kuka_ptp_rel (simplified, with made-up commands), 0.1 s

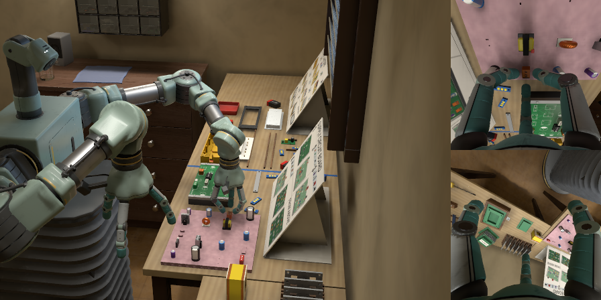R joints 119 60 -85 111 -123 146 88, 386 -319 318, 0 0 -100, 0 100 0, 142, tips 0 -82 147, 71 41 147, -71 41 147. L joints 95 38 -109 97 -114 87 -118, 517 209 37, 0 0 -100, -87 -49 0, 27, tips 0 22 146, 18 -11 146, -19 -10 147. Torso joints 292. Base. Camera 708 -1236 984, -12 88 -46, 99 14 0

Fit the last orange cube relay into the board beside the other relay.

L: PTP_REL {A1 -0.27, A2 -0.03, A3 -0.04, A4 -0.08, A5 -0.13, A6 -0.23, A7 0.11}
L: GRIP(26.4)
